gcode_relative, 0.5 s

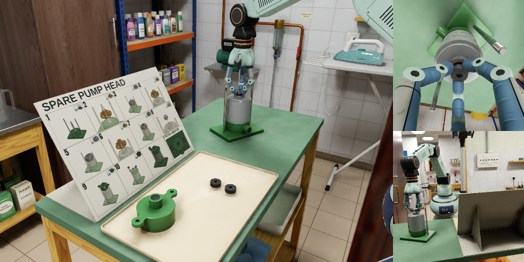R 565 -200 966, 0 0 -100, 96 -26 0, 19, tips 0 -16 146, 17 5 146, -16 8 146. Base. Camera 147 805 1296, 46 -78 -42, -86 -51 1

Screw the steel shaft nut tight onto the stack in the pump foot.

G91 G1 X-0.2 Y-0.2 Z-0.6 A0.0 B0.1 C-63.7 S3.9
M100 (index) 0.1 1.1 0.5
